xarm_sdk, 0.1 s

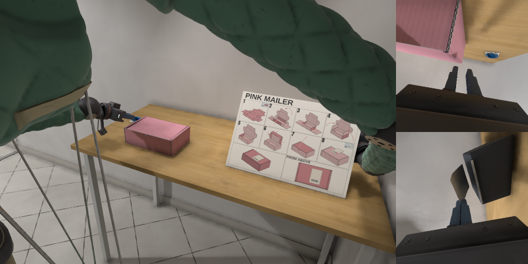R 843 -687 119, 90 44 -3, -9 11 -99, 0. L 618 178 103, 88 -19 -44, 21 98 0, 20. Base. Camera -229 -554 562, 82 38 -44, 43 -90 3
right.set_servo_cartesian([842.6, -686.6, 119.2, -91.9, 7.7, -63.9])
right.set_gripper_position(0)
left.set_servo_cartesian([618.4, 178.4, 102.7, -179.8, 63.9, 167.9])
left.set_gripper_position(156)
base.move(0.0, 0.0, 0.0)

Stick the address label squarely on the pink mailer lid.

right.set_servo_cartesian([842.9, -686.5, 119.1, -91.8, 7.7, -63.9])
left.set_servo_cartesian([618.3, 178.3, 102.8, -179.9, 63.9, 167.8])
